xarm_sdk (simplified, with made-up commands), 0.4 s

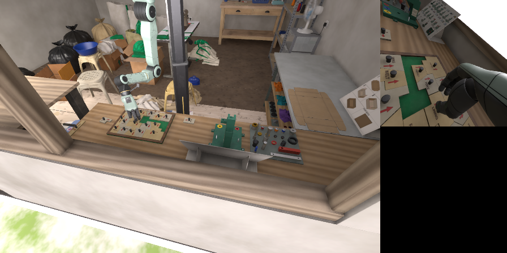R 242 398 78, -1 1 -100, -27 96 1, 26, tips 19 33 148, 31 78 150, 8 78 150, -13 49 79. Base. Camera -7 1377 886, -10 -71 -70, -99 16 -2
arm.set_servo_cartesian([241.8, 398.4, 78.0, 179.5, -0.4, -164.5])
arm.set_gripper_position(189)
arm.move_thumb(19.4, 33.4, 148.1)
arm.move_index(30.6, 78.1, 149.8)
arm.move_middle(8.0, 78.3, 149.6)
arm.move_ring(-13.1, 48.6, 79.3)
base.move(0.0, 0.0, 0.0)

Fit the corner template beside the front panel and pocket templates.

arm.set_servo_cartesian([355.8, 359.0, 76.0, 180.1, 0.0, -170.8])
arm.set_gripper_position(192)
arm.move_thumb(19.5, 33.3, 148.1)
arm.move_index(30.6, 78.0, 149.9)
arm.move_middle(7.9, 78.4, 149.6)
arm.move_ring(-13.1, 48.4, 79.1)
base.move(-0.1, 0.0, 0.0)
